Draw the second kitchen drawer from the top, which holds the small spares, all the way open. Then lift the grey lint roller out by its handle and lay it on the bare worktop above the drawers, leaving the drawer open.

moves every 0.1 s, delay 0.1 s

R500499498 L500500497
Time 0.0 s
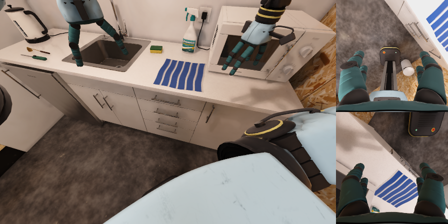C554 R574561350500600500413500451112t519434631i519566631m481566631r481434631e603508278 L454544336500600500587500549112t519566631i519434631m481434631r481566631e447519266

R500501498 L500502497e501503501
R500506498e500507502 L500507497e501508501
R499513499e500514502 L499514497e501515501
R499521499e500522502 L499522497e498521500
R499529499e500527502 L499530497e493523498
R500533498e501530501 L499534497e491525497
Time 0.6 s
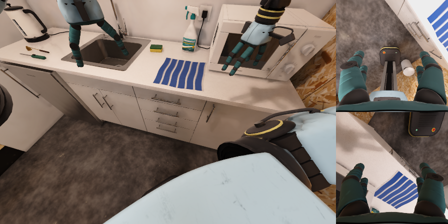C554 R574561350500600500413500451112t519434631i519566631m481566631r481434631e603508278 L454545336500600500587500549112t519566631i519434631m481434631r481566631e447519266

R500534498e501531501 L499534497e492527497
R500532498e500531501 L500533497e496529499
R499530498e500531501 L500531497e499531500
R499530499e500531501 L500530498e501532501
R499528499e500530501 L499528498e503532501
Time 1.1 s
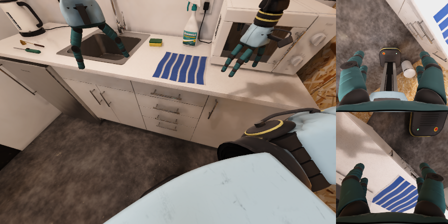C554 R574563349500600500413500451112t519434631i519566631m481566631r481434631e603510278 L454546336500600500587500549112t519566631i519434631m481434631r481566631e444519265

R500527499e500529501 L499528498e503531501
R500527498e500529501 L499528498e502530501
R500527498e500528501 L500527497e501529501
R500527498e500528501 L500528497e500529500
R499528499e499529501 L500528497e501530500
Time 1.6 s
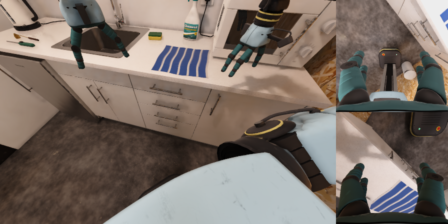C554 R574563349500600500413500451112t519434631i519566631m481566631r481434631e603508278 L454546336500600500587500549112t519566631i519434631m481434631r481566631e444518265

R499528499e499530501 L499529498e502531501
R499526499e499529501 L499526498e505532502
R500520499e499527501 L500521498e513535504
R500513498e499519501 L500514498e512526504
Le510517503
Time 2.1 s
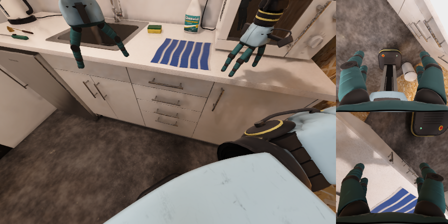C554 R574562350500600500413500451112t519434631i519566631m481566631r481434631e603508278 L454545336500600500587500549112t519566631i519434631m481434631r481566631e445518265

R500502498
hold
hold
hold
L500511503503503494500t500497500i500504500m500504500r500496500
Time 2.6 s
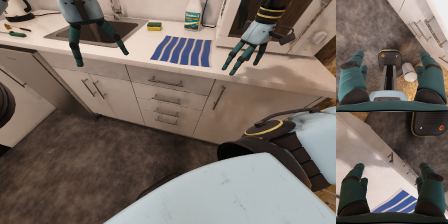C554 R574561350500600500413500451112t519434631i519566631m481566631r481434631e603508278 L454544336500600500587500549112t519566631i519434631m481434631r481566631e447519266

L500521509505507488500t500488500i500512500m500512500r500488500
L501532513508509481500t500488500i500512500m500512500r500488500
L502538516509509477500t500489500i500511500m500511500r500489500
L505541517510507475500t500489500i500511500m500511500r500489500
L507543517510505474500t500489500i500511500m500511500r500489500
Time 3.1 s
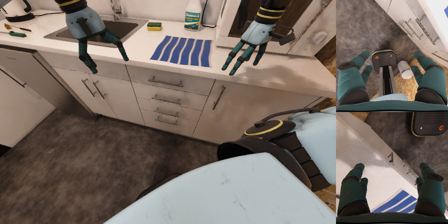C554 R574561350500600500413500451112t519434631i519566631m481566631r481434631e603508278 L455555342521598507589478540086t519550631i519449631m481449631r481551631e432521264

L508544516511502474500t500489500i500511500m500511500r500489500
L509545515511500473500t500489500i500511500m500511500r500489500
L510546514511498473500t500489500i500511500m500511500r500489500
L511546514511496473500t500489500i500511500m500511500r500489500
L512547513511494474500t500488500i500512500m500512500r500488500e468541493
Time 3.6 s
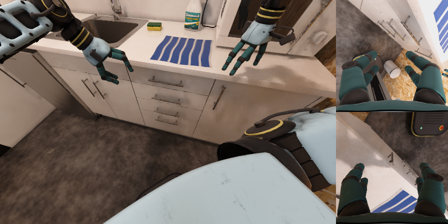C554 R574561350500600500413500451112t519434631i519566631m481566631r481434631e603508278 L459570348549585517578448534055t519534631i519463632m481463632r481537631e419530263

L513547513511492474500t500493500i500512500m500512500r500488500e472542492
L514548512511491475500t500494500i500506500m500506500r500494500e476546492
L514549512511489475500i500506499m500506499r500494499
L516550511511488476500t500492498i500511497m500511497r500489497
L517551511510486476500t500498499i500502499m500502499r500498499
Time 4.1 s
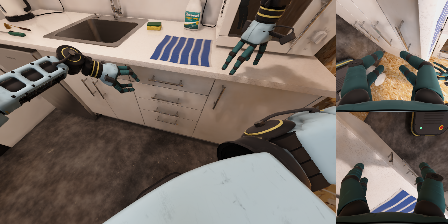C554 R574561350500600500413500451112t519434631i519566631m481566631r481434631e603508278 L465587354571562533554422531032t519524631i519476631m481476631r481524631e409545261

L518552510510484478500i500500501m500500501r500500501
L520552510509482479500t500502501i500497501m500497501r500503501
L521553509509480481500
L523553508508478483500
L524552507507476487500
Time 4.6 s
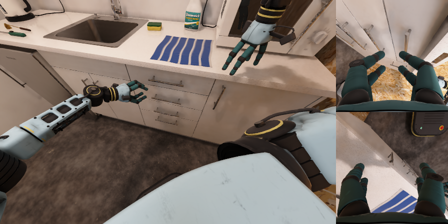C554 R574561350500600500413500451112t519434631i519566631m481566631r481434631e603508278 L473606358576536555523407529029t519522631i519477631m481477631r481523631e407568257

L524550506505474491500
L524546505504473496500
L524541504503473500500
L523537502502473504500
L522532501501473507500e526506513
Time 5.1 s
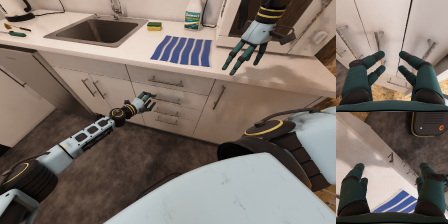C554 R574561350500600500413500451112t519434631i519566631m481566631r481434631e603508278 L482625362554526580505404528029t519522631i519477631m481477631r481523631e416587254

L520529500500474510500
L517524500500477511500
L512517499499483509500
hold
hold
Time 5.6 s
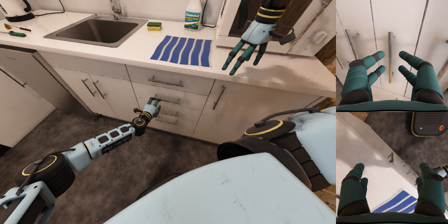C554 R574561350500600500413500451112t519434631i519566631m481566631r481434631e603508278 L487633363527530591508405529029t519522631i519477631m481477631r481523631e425588259

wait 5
L500499498
hold
hold
hold
L502502508
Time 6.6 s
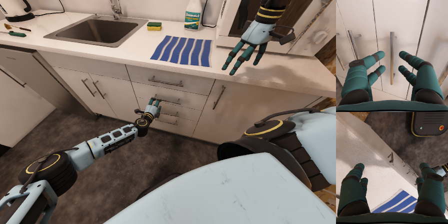C554 R574561350500600500413500451112t519434631i519566631m481566631r481434631e603508278 L488634362526531592508405530029t519522631i519477631m481477631r481523631e425588260

L505505519
L508508529
L509510534t500494500i500505500m500505500r500495500
L509510532
L507508527500500500500t500494500i500505500m500505500r500495500
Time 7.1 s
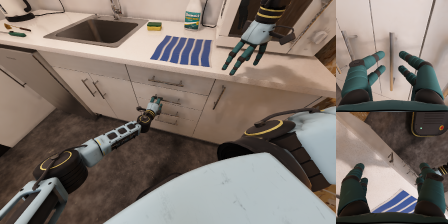C554 R574561350500600500413500451112t519434631i519566631m481566631r481434631e603508278 L490636371526531592508405529024t519519631i519479631m481479631r481521631e438589263

L504506517t500494500i500505500m500505500r500495500
L502504508t500494500i500505500m500505500r500495500
Lt500494500i500505500m500505500r500495500
Lt500494500i500505500m500505500r500495500
Lt500494500i500505500m500505500r500495500
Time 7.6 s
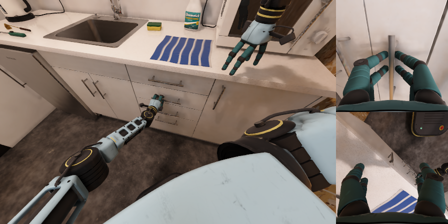C554 R574561349500600500413500451112t519434631i519566631m481566631r481434631e603508278 L491638377526531591508405530008t519510631i519486631m481486631r481514631e447589264

Lt500495500i500505500m500505500r500495500
Li500505500m500505500r500495500
Lt500499499i500505500m500505500r500495500
L499499498t500498499i500503500m500503500r500497500
L498498495t500488494i500515492m500514492r500486492
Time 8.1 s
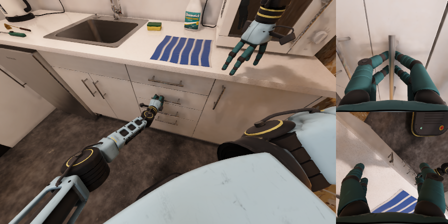C554 R574561350500600500413500451112t519434631i519566631m481566631r481434631e603508278 L491638377526531591508405530000t519506632i519492631m481492631r481508631e447589264

L497498489t500478487i500528481m500528481r500473481
L495499482t500472481i500536471m500536471r500465471
L492499473t500475483m500534473r500467474
L488499458i500533474
L485498446m500532475r500469476
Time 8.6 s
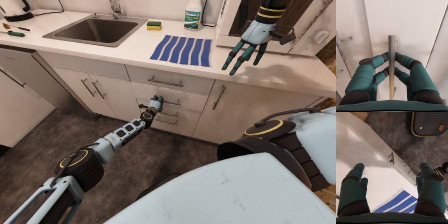C554 R574561349500600500413500451112t519434631i519566631m481566631r481434631e603508277 L490638372526531592509405530000t519502630i519496629m481496629r481503629e437590261

L482499436r500469475
L480499430m500533474
L478499425
L477499422
L477499421
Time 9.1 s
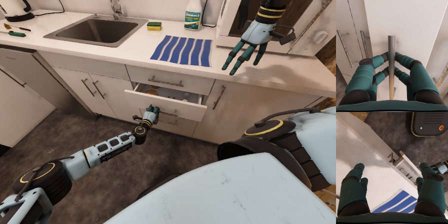C554 R574561349500600500413500451112t519434631i519566631m481566631r481434631e603508278 L483639349526531592509405530000t519502630i519496629m481496629r481503628e415592250

L477499422
L477499422
L477499423
L477500423e467494446
L477500423
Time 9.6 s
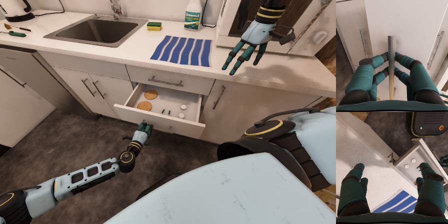C554 R574561350500600500413500451112t519434631i519566631m481566631r481434631e603508279 L475639321526531591509405530000t519503630i519496629m481496629r481503628e400593231

L477500422
L477500422
L477500422
L477500423
L477500426
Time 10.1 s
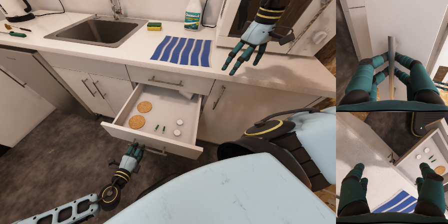C554 R574561350500600500413500451112t519434631i519566631m481566631r481434631e603508279 L467639293526531591509405530000t518503630i519495629m481496629r481503628e391588209

L479500431
L482500442
L486500453
L490500466
L492500475
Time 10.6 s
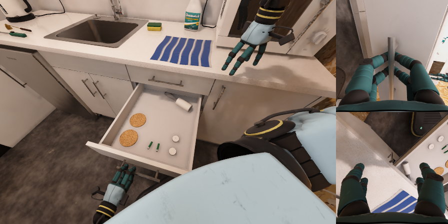C554 R574561350500600500413500451112t519434631i519566631m481566631r481434631e603508279 L461639272526531592508405530000t518502630i519495630m481496630r481503628e388581194

L494500481
L495500483
hold
L497500492
hold
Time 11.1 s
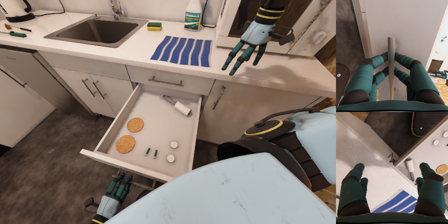C554 R574561350500600500413500451112t519434631i519566631m481566631r481434631e603508279 L459639264526531592508405530000t518502630i519495630m481496630r481503628e388577188

hold
hold
R491501490503498506500t500506500i500494500m500494500r500506500 L498502497t500483489i500526482m500526482r500476484
R482505481506496512500t500512500i500488500m500488500r500512500 L498503498t500496498i500508496m500508496r500494497
R473508472509494518500t500511500 Lt500509501i500492501m500492501r500510502
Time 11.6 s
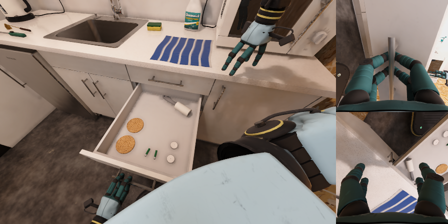C554 R573562349498600501413498450109t519438631i519563631m481563631r481437631e603508278 L459639264526531592508405530000t518503630i519495630m481495630r481503629e388577188

R467510467511492521500t500511500i500489500m500489500r500511500 Lt500519501i500480501m500480501r500522502
R462511464510491523500t500511500i500489500m500489500r500511500e524531461 Lt500519501r500519502
R458513463509490523500t500511500i500489500m500489500r500511500e525539465 L500501499r500513501
R452515462508489523500t500511500i500490500m500490500r500510500e522540472 L498498493t500506500
R446519462506487522500t500511500i500490500m500490500r500510500 L496495486
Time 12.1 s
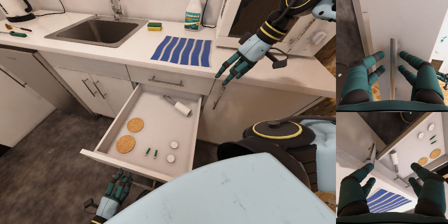C554 R558566336468594513423482439070t519458631i519544632m481544632r481456632e614521263 L458639264526531592508405529032t518524631i519476631m481476631r481524631e388577188

R440523465504485521500t500511500i500489500m500489500r500511500 L494493479r500501500
R435528469502483519500t500510500i500489500m500489500r500511500 L494492476m500499500
R433532476499482515500t500505499i500490499m500490499r500510499 L493492475
R432537484497481512500t500504499i500495499m500495499r500505499 L493492474
R433541494496481507500t500504499i500496499m500496499r500504499e496523577 L493492475
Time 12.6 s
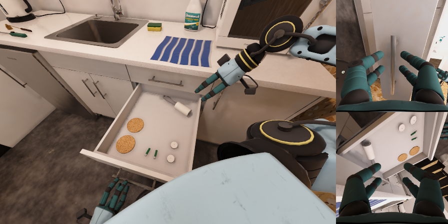C553 R536576326447584508440469426045t519470631i519531631m481531631r481469631e617528264 L456637256526531591509405530034t518525631i519475631m481475631r481525631e388572183

R435545502496482503500t500510498i500486497m500486497r500514497e487537592 L494492477
R437548510497484498500t500503500i500494499m500494499r500506499e478562600 L495495484
R440549518498487493500t500497501i500501501m500501501r500499501e463587599
R444550525502492488500
R449549531506497483500i500505501m500505501r500495501
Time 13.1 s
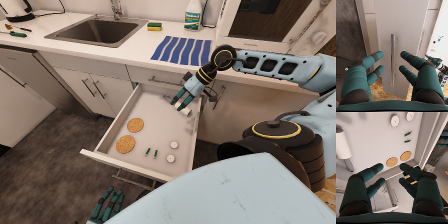C554 R511594329449585490459466415037t519473631i519526631m481526631r481474631e609552304 L454635249526531591508405530034t518525631i519475631m481475631r481525631e389565177

R456545532510502480500
R462540532513505478500
R470536530514508478500 L501499499
R477534530516509478500 L501499499
R484532530516510478500
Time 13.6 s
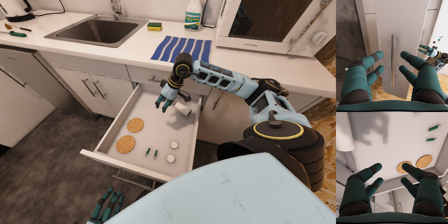C554 R498610341473596504450489414041t519471631i519528631m481528631r481472631e585575321 L454635249526531592508405530034t518525631i519475631m481475631r481525631e389565177

R489531531517510478500
R495530532517510478500
R501529532518510479500
R508528532518510479500
R513527532517510479500
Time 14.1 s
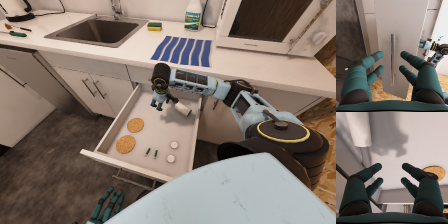C554 R496620352498597524442518421041t519471631i519529631m481529631r481471631e572578325 L455635249526531592508405530034t518525631i519475631m481475631r481525631e389565177

R515524529515510481500
R514520525513508484500e482499504
R511513517510506489500e488497504
hold
R504503504
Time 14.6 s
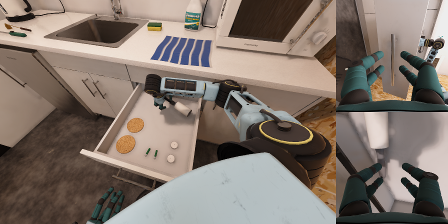C554 R501628362522589539441545433041t519471631i519529631m481529631r481471631e564579327 L455635249526531591508405530034t518525631i519475631m481475631r481525631e390565177

hold
hold
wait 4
R502500499 L501501500
hold
hold
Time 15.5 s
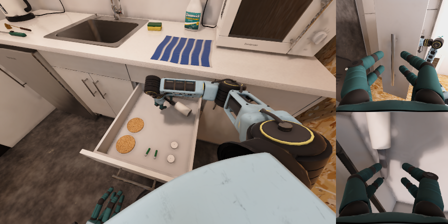C554 R501628363523589540441546434041t519471631i519529631m481529631r481471631e563578327 L455634249526531592508405530034t518525631i519475631m481475631r481525631e389565176

hold
hold
R506506505
R512513511499500499500
R517519516
R519521517
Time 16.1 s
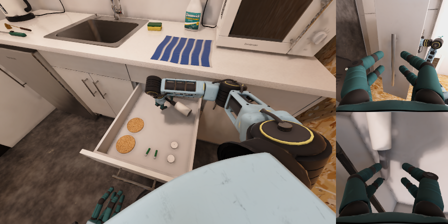C554 R502630364524589540441546434041t519471631i519529631m481529631r481471631e564579327 L455635249526531592508405529034t518525631i519475631m481475631r481525631e389566177

R518520517
R517517516
R515516514
R513514513
R510510509
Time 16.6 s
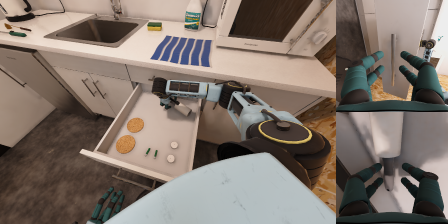C554 R509638371524589539441546433041t519471631i519529631m481529631r481471631e568580325 L455635249526531592508405530034t518525631i519475631m481475631r481525631e389566177

hold
hold
Rt500505500i500495500m500495500r500505500
hold
R501500500t500505500i500495500m500495500r500505500
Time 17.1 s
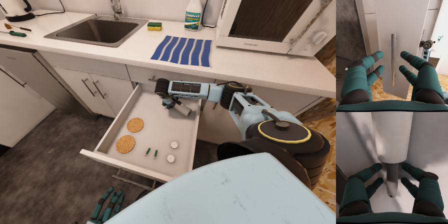C554 R511640373524589539441546433037t519474631i519527631m481527631r481473631e569580325 L455635249526531592508405530034t518525631i519475631m481475631r481525631e389566177

Rt500505500i500495500m500495500r500505500
Rt500505500i500495500m500495500r500505500
Rt500505500i500495500m500495500r500505500
Rt500505500i500495500m500500501r500500501
Rt500505500i500495500m500501500r500499500
